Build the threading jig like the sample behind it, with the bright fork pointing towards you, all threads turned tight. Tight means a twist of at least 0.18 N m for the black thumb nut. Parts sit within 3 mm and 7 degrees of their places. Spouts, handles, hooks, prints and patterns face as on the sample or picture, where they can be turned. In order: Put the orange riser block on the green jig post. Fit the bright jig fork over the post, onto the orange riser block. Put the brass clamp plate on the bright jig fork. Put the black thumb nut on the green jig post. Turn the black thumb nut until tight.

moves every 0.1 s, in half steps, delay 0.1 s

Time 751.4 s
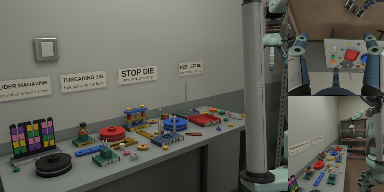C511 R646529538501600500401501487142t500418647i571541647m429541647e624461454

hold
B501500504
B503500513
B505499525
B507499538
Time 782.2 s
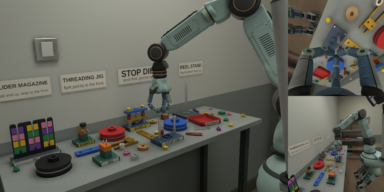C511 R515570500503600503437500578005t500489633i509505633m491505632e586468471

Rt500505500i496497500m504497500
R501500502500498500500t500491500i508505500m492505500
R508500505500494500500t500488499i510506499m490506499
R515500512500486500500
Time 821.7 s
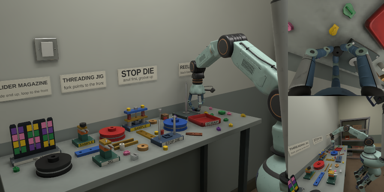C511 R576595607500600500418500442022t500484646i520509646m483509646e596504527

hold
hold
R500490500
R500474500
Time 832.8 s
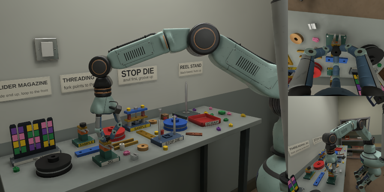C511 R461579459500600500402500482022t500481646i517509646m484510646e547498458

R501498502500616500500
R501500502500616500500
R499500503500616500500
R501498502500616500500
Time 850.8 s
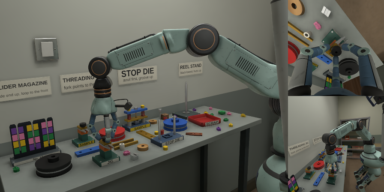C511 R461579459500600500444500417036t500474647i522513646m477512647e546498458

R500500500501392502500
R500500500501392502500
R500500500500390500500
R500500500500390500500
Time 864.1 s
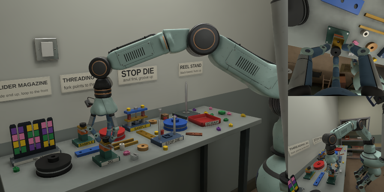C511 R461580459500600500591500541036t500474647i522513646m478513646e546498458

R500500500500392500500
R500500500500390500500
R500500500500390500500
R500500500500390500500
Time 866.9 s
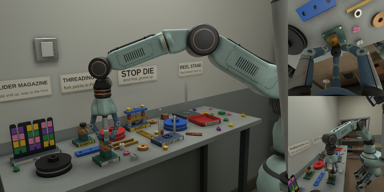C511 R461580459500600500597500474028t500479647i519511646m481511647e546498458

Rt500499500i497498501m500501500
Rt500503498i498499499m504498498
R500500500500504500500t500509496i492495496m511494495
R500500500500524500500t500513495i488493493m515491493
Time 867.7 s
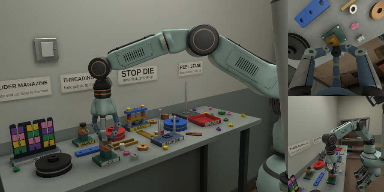C511 R461580459500600500584500445023t500481646i517509646m483511646e546498458

R500498500500614500500t500513494i485492492m515489492
R500500500500614500500t500514493i483491490m517488490
R500500500500616500500t500515493i482491490
R500498500500616500500
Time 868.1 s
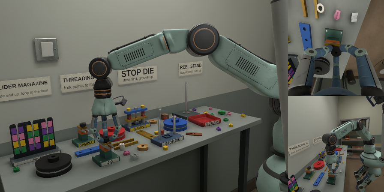C511 R461580459500600500512500401023t500482646i517509646m483511646e546498458

R500498500500616500500m517487490
R498498501499614498500
R498498501499614498500
R498498501500616500500
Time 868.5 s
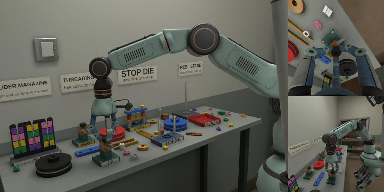C511 R461580459500600500431500427023t500482646i517509646m483510646e546498458

R498498501500616500500
R498498501500616500500
R498498501500616500500i480493490m515487491
R500498500500614500500
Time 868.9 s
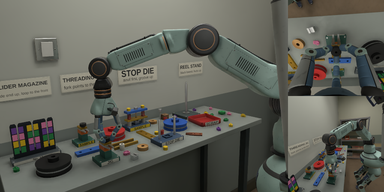C511 R461580459500600500400500507022t500481647i518507646m485511646e546498458

R500498500500616500500i479495490m513485491
R498498501500616500500
R498498501500616500500
R498498501500618500500i478497490m512483491
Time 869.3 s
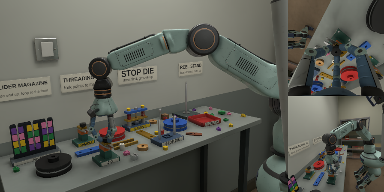C511 R461580459500600500440500580023t500481647i519506646m485512646e546498458

R498498501500618500500
R499498503500618500500i477502490m509478490
R502498503500618500500t501515493i477506491m507474490
R500498504500616500500t501515493i476509491
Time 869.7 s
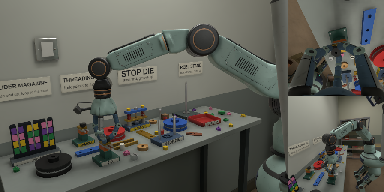C511 R461580459500600500525500597023t500481647i519500645m488516646e546498458

R501498502502614499500t501516492i477510492
R504498500502594499500t501516493i479511493m507473490
R504498500500568500500t501516492
R505496497500538500500
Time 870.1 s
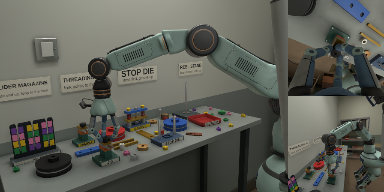C511 R461580460500600500586500551020t500482646i515498643m491519645e546498458

R507496496500514500500t501515492i483514495
Rt501515492
Rt501515493
Rt501511495i488509497m503477494
Rt500504498i497502499m502495498
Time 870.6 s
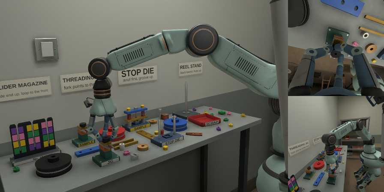C511 R461580460499600500593500536020t500483646i514496642m493520644e546498459

Rt500499500i501501500m499500500
Rt500497500i502503501m496501501
Rt500496500i503505501m493502501
Rt500491500i510510502m486501502
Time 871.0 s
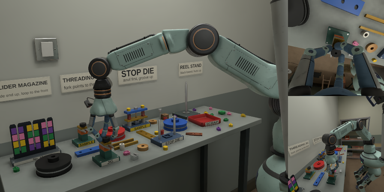C511 R461580459499600500593500536025t500480647i518494643m494522644e546498458

Ri509517503m486496502
Rt500496500i506517503m490495502
Ri500510502m494494501
Rm497496500
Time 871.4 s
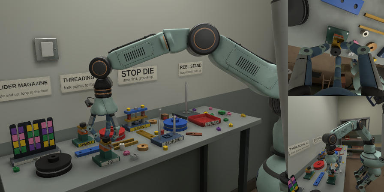C511 R461580459500600500593500535040t500472647i526510646m479519646e547498458

R500500500m498497500
R500492500
R500480500
R500460500
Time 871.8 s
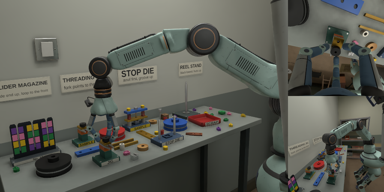C511 R461579459500600500593500536040t500472647i525514647m476514646e547498458

R501442497
R509428487
R517426478
R525440468
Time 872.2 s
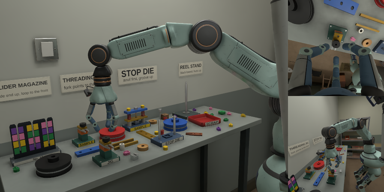C511 R462567458499600500593500535040t500472647i525514647m476514647e549494458

R527456464
R522472472
R514486481
R506494491
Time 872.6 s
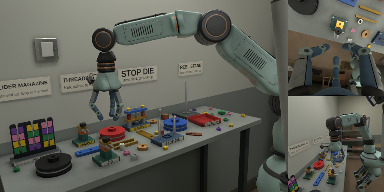C511 R467557451499600500593500536040t500472647i525514647m476514647e554488455

hold
hold
hold
hold
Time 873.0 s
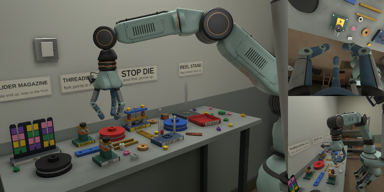C511 R468556450500600500593500536040t500472647i525514647m476514647e555487455

hold
hold
hold
hold
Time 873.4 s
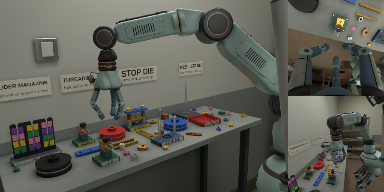C511 R468556450500600500593500536040t500472647i525514647m476514647e555487455

hold
hold
hold
hold
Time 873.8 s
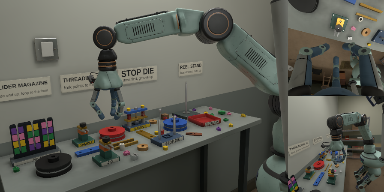C511 R468556450500600500593500536040t500472647i525514647m476514647e555487455

done
